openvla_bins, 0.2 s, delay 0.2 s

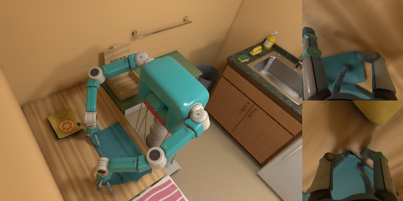R -399 242 1518, -13 65 75, 81 -37 46, 36, tips 0 -25 123, 32 0 123, 0 25 123, -97 0 107. L -284 484 1337, -14 65 75, -80 38 -47, 33, tips 0 23 123, 96 0 109, 0 -23 123, -94 0 110. Base. Camera 1374, 14 -64 -76

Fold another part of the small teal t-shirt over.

128 129 129 128 128 128 72 128 128 128 128 128 128 128 128 128 128 128 128 128 128 128 128 128 128 70 128 128 128 128 128 128 128 128 128 128 128 128 128 128 128
